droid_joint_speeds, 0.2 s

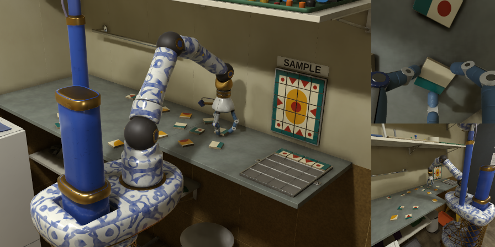R joints -29 39 -25 90 19 55 -13, 561 100 21, 0 -1 -100, 98 19 0, 51, tips 0 -30 146, 33 19 146, -28 16 146. Torso joints 513. Base. Camera -815 -1154 838, 63 67 -39, 73 -68 1

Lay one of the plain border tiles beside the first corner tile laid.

[0.06, -0.15, -0.08, -0.02, -0.10, 0.16, -0.01, 0.75, 0.000, 0.000, 0.000, 0.000, 0.000, 0.000, 0.000, 0.000, 0.000, 0.000, 0.000, 0.000, 0.00]
